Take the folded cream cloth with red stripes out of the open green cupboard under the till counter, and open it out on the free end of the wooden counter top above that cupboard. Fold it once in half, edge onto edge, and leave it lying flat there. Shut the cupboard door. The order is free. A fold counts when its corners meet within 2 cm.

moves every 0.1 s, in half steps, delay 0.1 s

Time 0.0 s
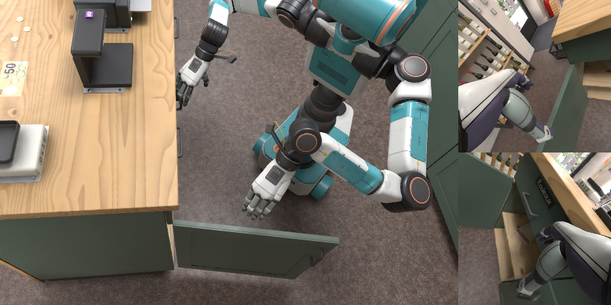C560 R492760456500600500437500423093t515490622i521603619m504605623r487605619l472601598e520737553 L540732351500600500563500577093t515510622i521397619m504395623r487394619l472398598e631713349

hold
Rt507504501i500503499m500501500
Rt534523501i501509496m500510498r500504498
Rt556553489i503523487m500522492r498514493l497504497
Rt552578469i505530479m500531485r497523486l494509493
Rt516587455i504526478m501530481r496529478l491515487
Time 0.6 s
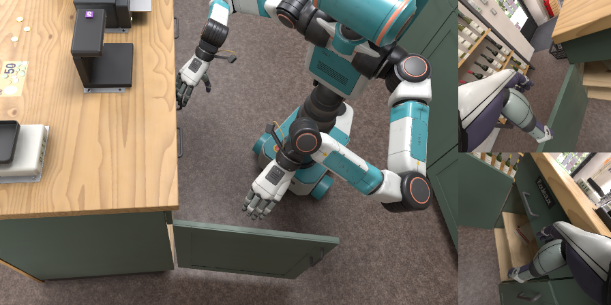C560 R492760456500600500437500423082t561523620i523619611m504620619r486614615l470604597e520737553 L540732351500600500563500577093t515510622i521397619m504395623r487394619l472398598e631713349

Rt489565461i503515485m501520485r497520483l492515485
Rt478537478i501503497m500510491l495507493
Rt486513493i500498502r497506494l497504496 L500500500
R493496499t492499505i501492508m500478516r498497502l497502498
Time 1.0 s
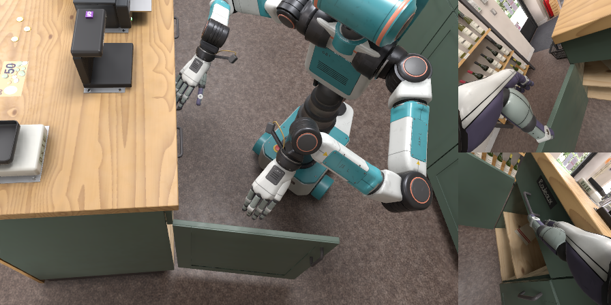C560 R493761456501600500437501423028t564598577i527639594m505645602r485634601l465614589e520737553 L541732351500600500563500577093t515510622i521397619m504395623r487394619l472398598e631713349

Rt491489513i502486512m500425520r501461518l499484510
Rt484482516i502477517m501393488r504412503l506447512
Rt479481514i502481513m501410458r507402467l513423490
Rt483487507m501454454r505433456l515434469
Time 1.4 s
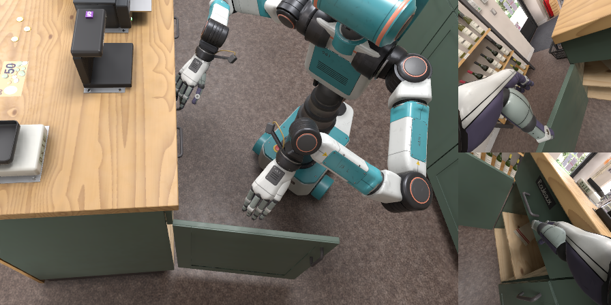C560 R492760456500600500437500423000t547588590i529620611m505555613r488571617l468580604e520737553 L540732351500600500563500577093t515510622i521397619m504395623r487394619l472398598e631714349

Rt490494502i500494503
Rt497497500m500497491l507491478
Rm500499496r500499496l502499493
R500506500r500499497l501500496e501512497 L500506500e495520503
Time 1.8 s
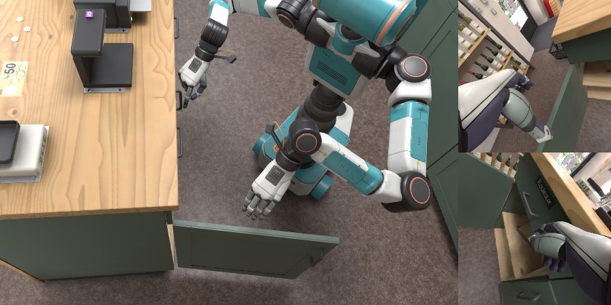C560 R492760456500600500437500423000t533579594i529611615m505529576r492527575l481529568e520737553 L540732351500600500563500577093t515510622i521397619m504395623r487394619l472398598e631714349

R500520500t500499500r500499494l501499497e506534493 L500522500e483558506
R497540499502500499500r500499497l501500498e509562487 L498542501e477590508
R497558499503500497500t499499500r500499497l501500498e507564486 L499550498502500499500e476598509
R499568498505500496500r500500498e501552493 L500548500e476596509
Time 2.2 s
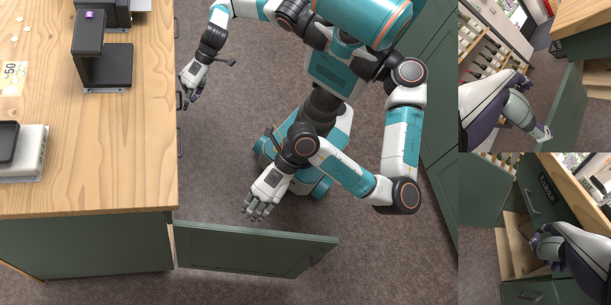C560 R492767456501600501437501423000t533578594i529610616m505529574r492526571l481529565e521748551 L540739351500600500563500577093t515510622i521397619m504395623r487394619l472398598e627730351

R499562498505500496500e496542495 L501542502e474588510
R500546500505500496500e493538494 L501530502498500501500e470576507
R500524500e494522496 L501510502e474556510
L503498501e483526510
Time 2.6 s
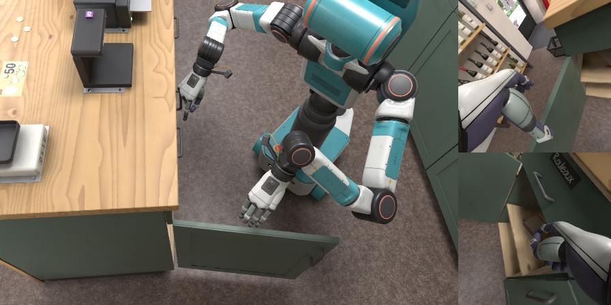C560 R492780455504600504437506423000t533578594i529610616m505529574r492526569l481529564e520756549 L540748351500600500563500577093t515510622i521397619m504395623r487394619l472398598e622747352

hold
hold
hold
R506536480497508503500 L498504505
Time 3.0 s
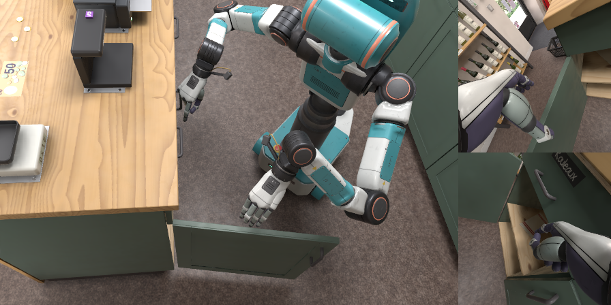C560 R492780455504600504437506423000t533578594i529610616m505529574r492526569l481529564e520755550 L541747351500600500563500577093t515510622i521397619m504395623r487394619l472398598e621748353

R512572459493514508500 L496508511e505496496
R515586451492516510500 L496512511e507492492
R515586451492516510500 L499510512e506492495
R514584449492516510500 L497510512e505492496
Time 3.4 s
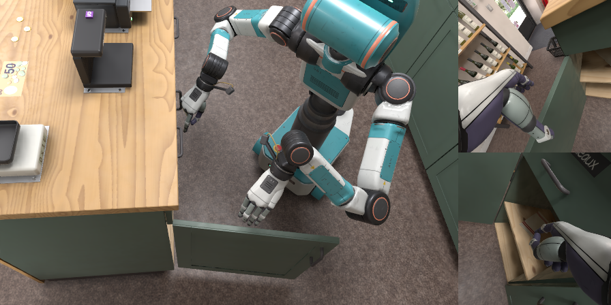C560 R494795447499600500429499429000t533578594i529610616m505529574r492526569l481529563e524766543 L540749353500600500563500577093t515510622i521397619m504395623r487394619l472398598e622747352

R515584451492518510500 L496510511e505492496
R515586451491518509500 L498512510e505494496
R515586451491516509500 L496510511e505492496
R515584451492516510500 L497510512e503492497
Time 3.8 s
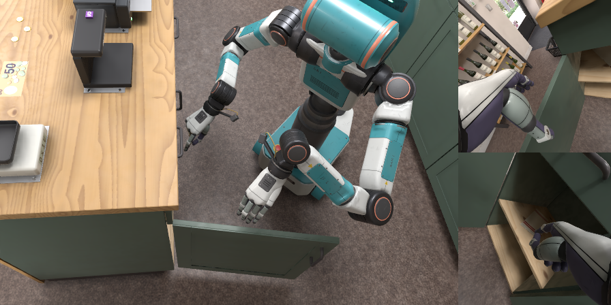C560 R497813436492600495421490440000t533578594i529610616m505529574r492526569l481529563e537781533 L539752356500600500563500577093t515510622i521397619m504395623r487394619l472398598e623745351

R515582451493516510500 L499510512e503492497
R511578453493516510500 L498512510e503492497
R504572456492516510500 L496510511e501492497
R487564458 L497510512
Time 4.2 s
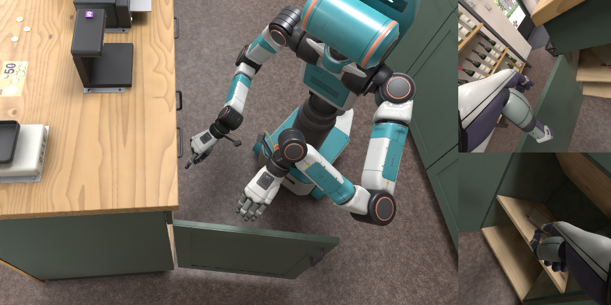C560 R499831425484598491415481450000t533578594i529610616m505529574r492526569l481529563e550791521 L538754358500600500563500577093t515510622i521397619m504395623r487394619l472398598e623743351

R471556456 L497510512
R458546458 L494512511
R457538465 L496510511
R473520480
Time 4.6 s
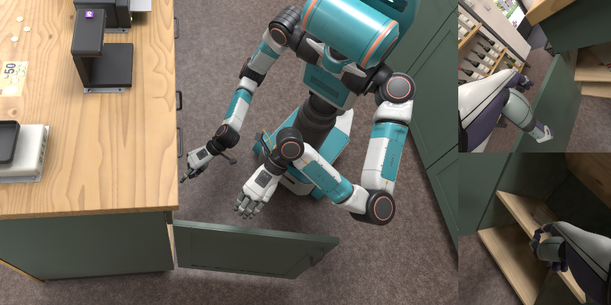C560 R493842416482598490414479453000t533578594i529610616m505529574r492526569l481529563e549793512 L537756360500600500563500577093t515510622i521397619m504395623r487394619l472398598e623744351

R490504493 L501502502499500498500
hold
hold
R473502488
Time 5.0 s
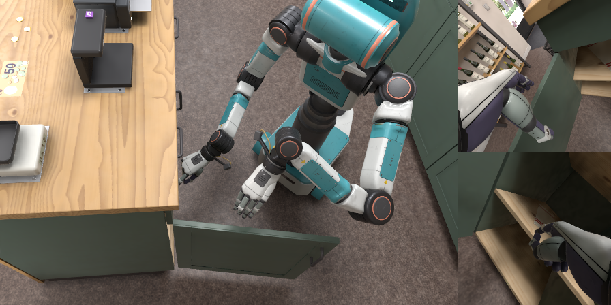C560 R490845414482598490414479453000t533578594i529610616m505529574r492526569l481529563e547794508 L537757361501600500563500577093t515510622i521397619m504395623r487394619l472398598e622745351

R446504474
R435504469
R436502470500502500500
R436502470 L501498502
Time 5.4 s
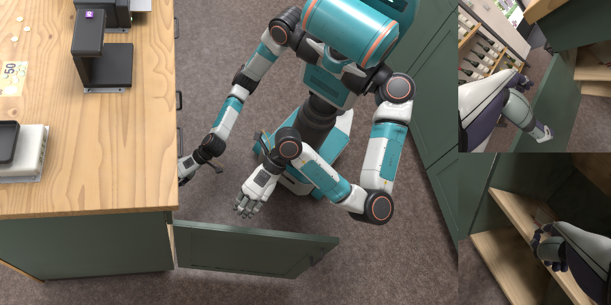C560 R480846409482598490414479453000t533578594i529610616m505529574r492526569l481529563e541793502 L537757361501600500563500577093t515510622i521397619m504395623r487394619l472398598e622745351

R437502468
R437502468
R440504470e458484458
R451512476
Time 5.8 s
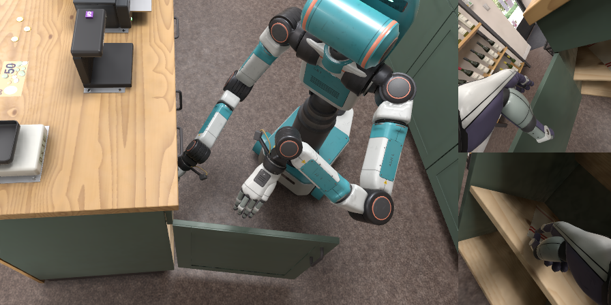C560 R464847401482598490414479454000t533578594i529610616m505529574r492526569l481529563e531790489 L537757361501600500563500577093t515510622i521397619m504395623r487394619l472398598e622745351

R466520483
R485524492
R497524499
R500514500
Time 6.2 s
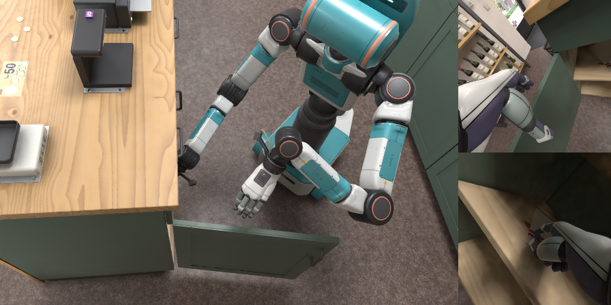C560 R458851398482598490414479453000t533578594i529610616m505529574r492526569l481529563e528789484 L537757361501600500563500577093t515510622i521397619m504395623r487394619l472398598e622745351

hold
Ri500497501
hold
R505504502i500496502
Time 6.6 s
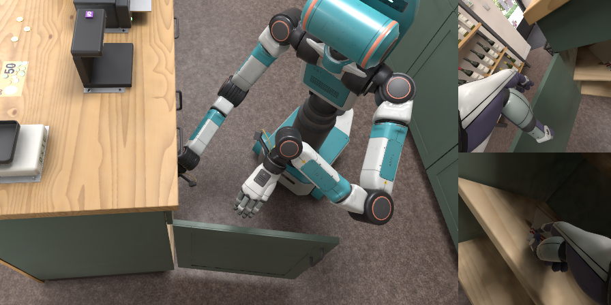C560 R458852398481598489414478454000t533578594i529613614m505529574r492526569l481529563e529789483 L537757361501600500563500577093t515510622i521397619m504395623r487394619l472398598e622745351

R522504505i500495502
R540504506
R549504506i500494503
R552504507i500493503
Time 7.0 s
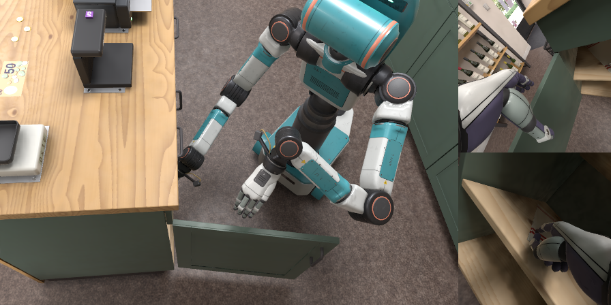C560 R463852398481598489414478454000t533578594i529613614m505529574r492526569l481529563e531790485 L537757361501600500563500577093t515510622i521397619m504395623r487394619l472398598e622745351

R552506507
R552506507i500492503
R552506507
R547506507i500492504
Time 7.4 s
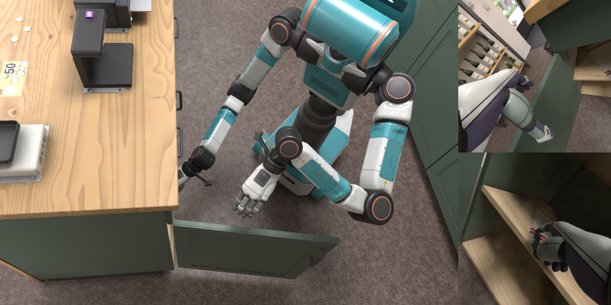C560 R475852400481597489414478454000t533578594i529612615m505529574r492526569l481529563e539794490 L537757361501600500563500577093t515510622i521397619m504395623r487394619l472398598e622745351

R531506505
R515504504i499491504
R507490506i500492503
R508478507i499491503
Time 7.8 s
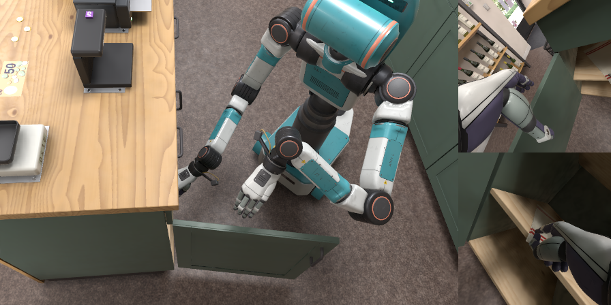C560 R479851400481598489414478454000t533578594i529609617m505529574r492526569l481529563e542794491 L537757361501600500563500577093t515510622i521397619m504395623r487394619l472398598e622745351

R519478518501500502500e505500531
R533484529496500506500i500502499
R544494537494500507500i500506498
R543498540495500509500
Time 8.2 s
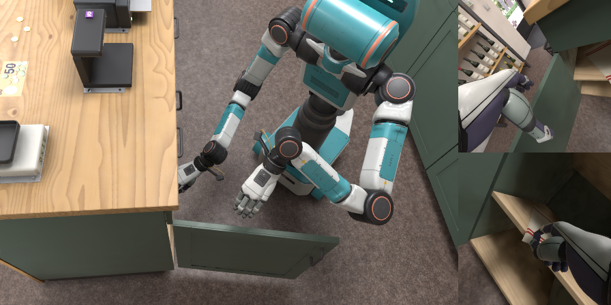C560 R485848406478597488415474454000t533578594i529607617m505529574r492526569l481529563e546795500 L537757361501600500563500577093t515510622i521397619m504395623r487394619l472398598e622745351

R543500540497500508500
R540500534497500508500i500502499
R525500521
hold
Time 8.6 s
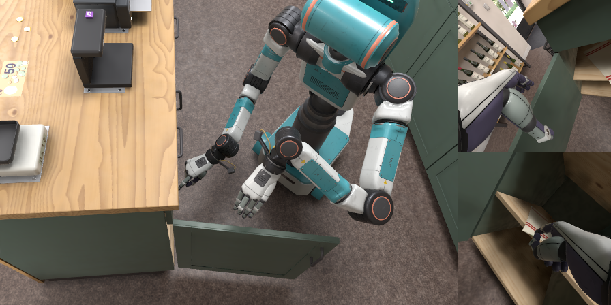C560 R493848413473595485416469455000t533578594i529610616m505529574r492526569l481529563e555795507 L537757361501600500563500577093t515510622i521397619m504395623r487394619l472398598e622745351

hold
hold
Rt496495503i494497502m500501506r499501506l500500503
Rt495491508m500502507r499502507l500500504
Rt495487514i494497502m500502507r499502507
